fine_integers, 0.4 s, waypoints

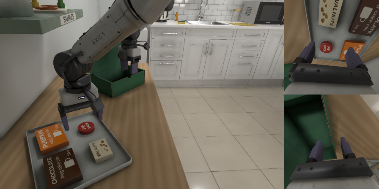R 128 48 111, 0 0 -100, -88 47 0, 50. L 165 421 79, 0 0 -100, 72 70 0, 87. Base. Camera -95 818 402, 18 -87 -47, -98 -22 3
12767,4786,11115,-16161,26922,-36,4989,16461,42077,7906,12246,28920,-11,8700,0,0,0

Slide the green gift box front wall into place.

12841,4774,6235,-16158,26912,-27,4191,16441,42079,7909,12299,28912,27,8700,-3,-3,-2
